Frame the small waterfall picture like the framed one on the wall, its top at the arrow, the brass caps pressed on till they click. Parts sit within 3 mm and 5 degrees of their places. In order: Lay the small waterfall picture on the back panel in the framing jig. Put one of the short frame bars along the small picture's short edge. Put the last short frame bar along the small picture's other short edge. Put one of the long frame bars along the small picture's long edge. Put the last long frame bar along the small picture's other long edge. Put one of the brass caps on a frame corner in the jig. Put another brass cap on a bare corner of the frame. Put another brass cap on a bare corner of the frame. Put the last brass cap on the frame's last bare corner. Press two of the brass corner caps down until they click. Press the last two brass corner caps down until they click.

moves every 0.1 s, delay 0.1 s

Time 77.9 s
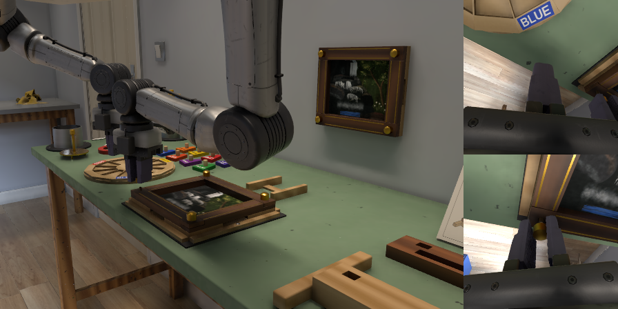C513 R450567466500600499589500454017e509529411 L429559497500600500588500452000e356481516

R500507500
R500506500
R500505500
hold
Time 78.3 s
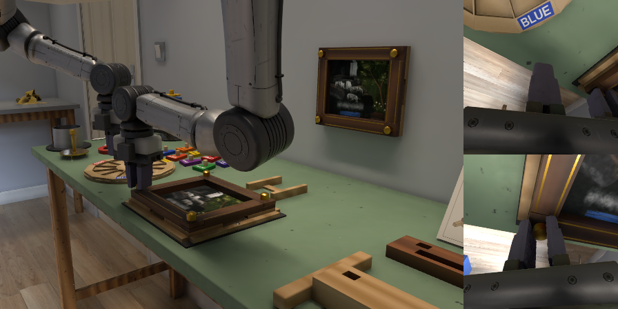C513 R450570466500600500589500454017e510530410 L429559497500600500588500452000e356481516

hold
hold
R500500501500500500519
hold
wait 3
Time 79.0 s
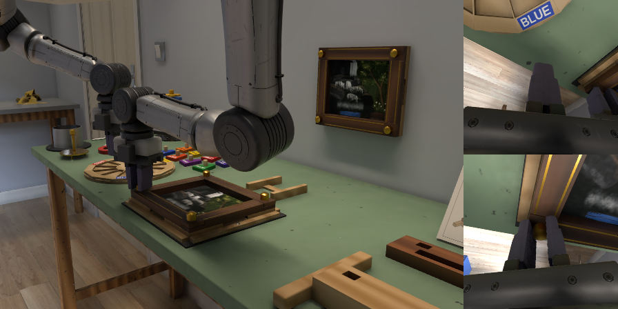C513 R450571466500600500589500454018e510530410 L429559496500600500588500452000e356481516

hold
hold
hold
R500496500 L502500497500501500500
R500489500 L506501491500503500500
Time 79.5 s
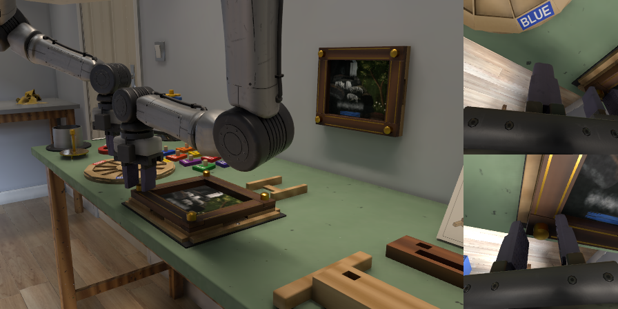C513 R450571466500600500589500454036e510530410 L429559497500600500588500452000e356481516

R505483494500502500464 L513502480500507500500
R513480483500505500500 L522504469500512500500
R522485470500508499500 L528505459500516500500e537525502
R530493461499511499500e525503463 L531505454500518500500e544527501
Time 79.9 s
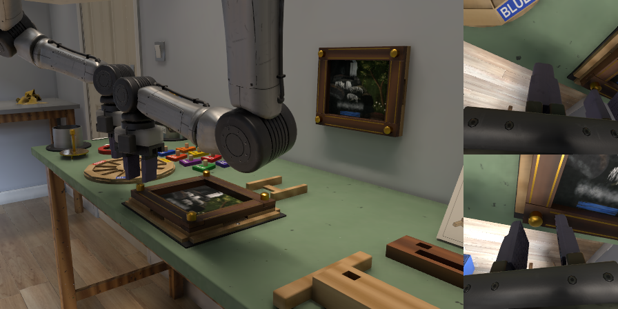C513 R452564463500600500587500451036e511530407 L434560489500600500583500444000e362486516

R533499457499513500500e529500455 L530505456500518500500e545527497
R534500456500513500500e529497451 L528506459500517500500e544525494
R533501456500513500500e528493450 L521508468500513500500
R533501457500513500500e528489450 L512511482
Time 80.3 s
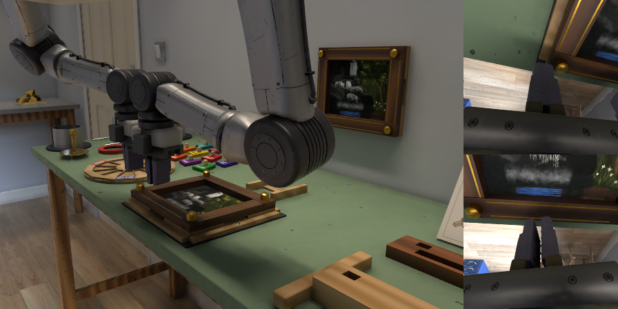C513 R466562445500600500577500436002e523530389 L447562470500600500565500424000e381497515

R531501459500513500500e527486452 L504510493
R528502461500512500500e525484455 L500505498500500500500
R522505470500509500500e519485465 L500501500
R513509483499505500500e511490481
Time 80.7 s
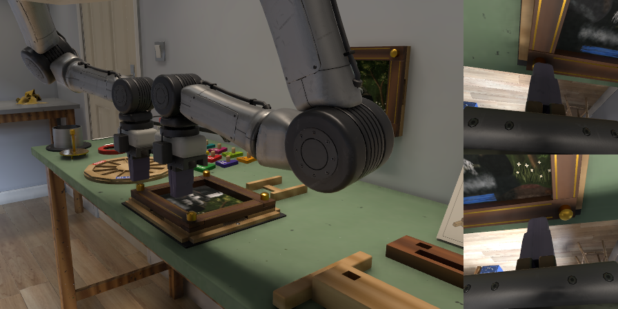C513 R479562428500600500564500423000e535525368 L450566465500600500561500421000e387501513

R505511495 L500501502
R501510500 L499504502
R500508500 L499507500
R500507499 L500507499
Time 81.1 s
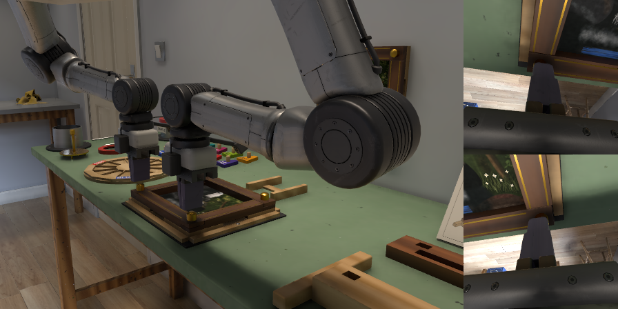C513 R483566423500600499560500420000e538522363 L450566466500600500561500421000e387501513

R500506500 L500507500
R500506500 L500506500
R500508500 L500508500
R500510500 L500510500
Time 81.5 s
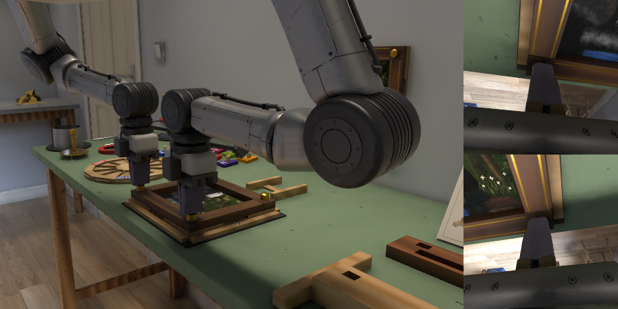C513 R483568423500600499560500420000e538522363 L450568465500600500561500420000e386501512

R500510500 L500510500
hold
hold
R500503500 L500503500
R502495502 L502495502
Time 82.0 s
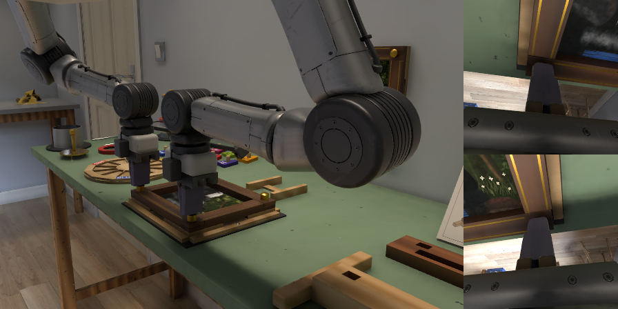C513 R483568423500600499560500420000e538522363 L450568465500600500561500420000e387502512

R512486510 L512486509
R524480519 L524479519
R537486528e523493517 L537485528e525487513
R543494532e527491519 L543495533e531488512
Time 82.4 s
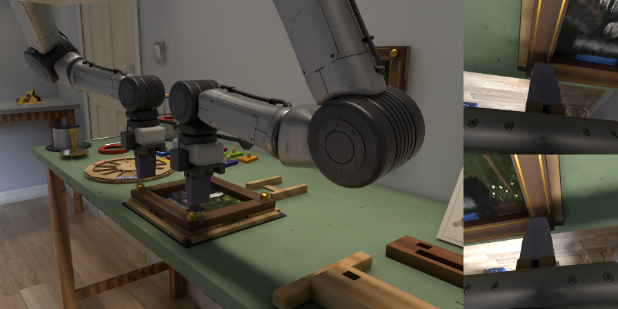C513 R488564427500600499560500420000e540522365 L455564469500600500561500420000e389500515

R545499534e526490519 L545500534
R544500534 L544500534
R542501532 L542500532
R537503529 L537502528
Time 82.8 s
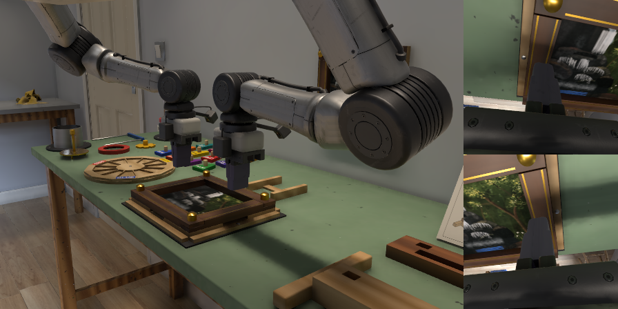C513 R506562441500600499560500420000e551518373 L474562483500600500561500421000e403496519

R525507519 L525507518
R512511509 L511511510
R503511502 L502511502
R500509500 L500509500
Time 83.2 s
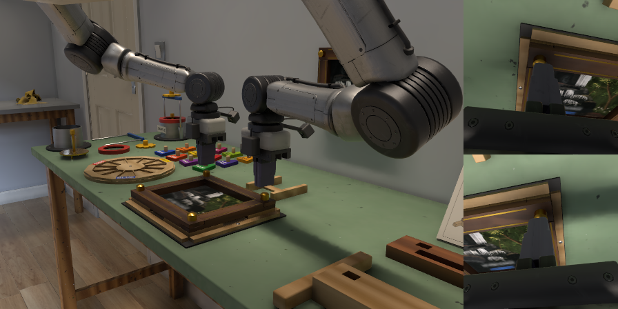C513 R518565450500600499560500420000e555516378 L485565492500600500561500421000e411495518

R500508500 L501507500
R500507500 L500507500
R499507499 L499507500
R499507499 L499507500
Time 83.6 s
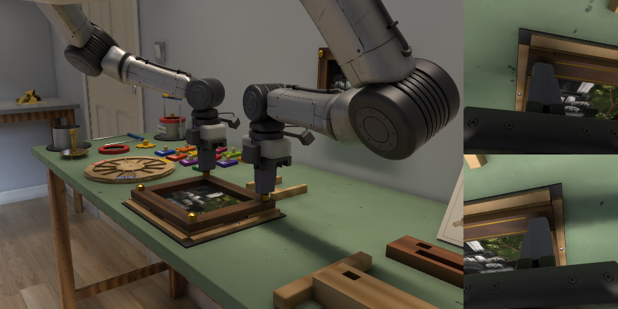C513 R518568450500600499560500420000e554516378 L485568492500600500561500421000e411497517

R499509499 L499509500
R499511499500500500500 L499510499
L499510499
hold
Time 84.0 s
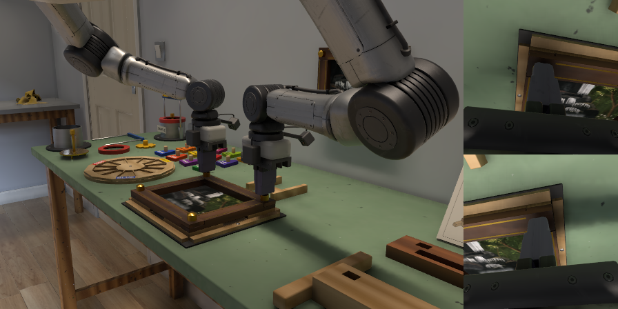C513 R518568450500600500560500420000e554516377 L485568492500600500561500421000e411497517

hold
R499505499 L499505499
R500498499500500500540 L499498500500500500540
R501487498500500500540 L499486502500500500540e499491507
R505475496500500500540 L498474506500500500540e497484512
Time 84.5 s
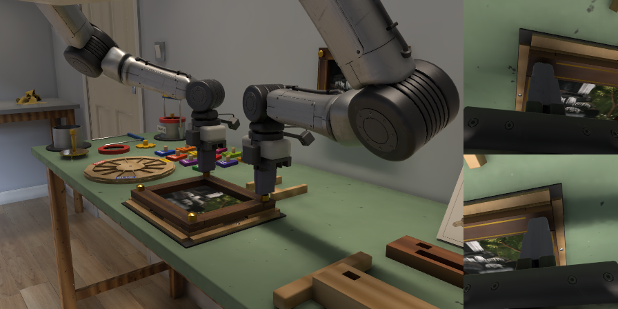C513 R518568450500600499560500420000e554517377 L485568492500600500561500421000e411497517

R516472492500500500540 L496471518500500500540
R526475486500500500540e525478485 L493475529500500500540
R531479482500500500540 L492479534500500500540
R530481483500500500540 L492482533500500500540
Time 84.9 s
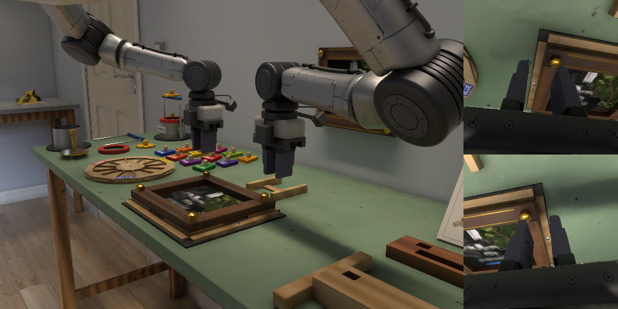C513 R526556445500600500560500420028e561511374 L483556501500600500561500420034e408490522

R522487487500500500537 L494487525
R513493492 L496492516
R506497496 L498497507
R502499499
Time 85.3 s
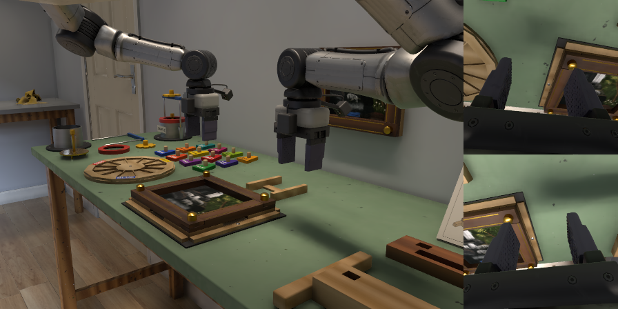C513 R534551440500600500560500420064e569502367 L480551510500600500561500420070e403484526

hold
hold
hold
hold
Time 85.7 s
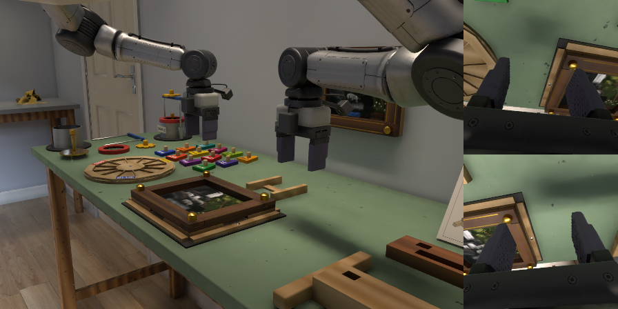C513 R534551440500600500560500420069e569502367 L481551511500600500561500420070e403484526

hold
hold
hold
hold
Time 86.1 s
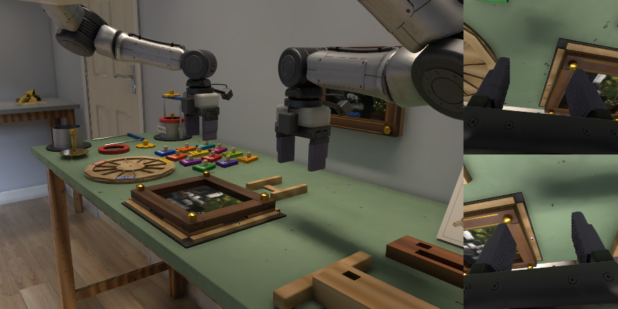C513 R534551440500600500560500420069e569502367 L481551511500600500561500420070e403484526

done
